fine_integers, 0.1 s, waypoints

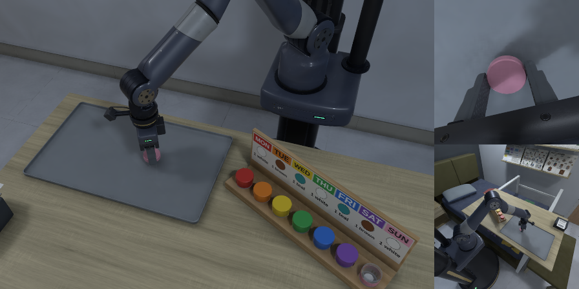R 493 -308 40, 1 0 -100, -85 -53 -1, 45. Base. Camera 1119 117 871, -63 -24 -74, -34 94 -1
49284,-30830,3966,-27440,15191,-92,4522,0,0,0

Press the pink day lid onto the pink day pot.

49292,-30825,5825,-27444,15136,74,3692,1,-11,0
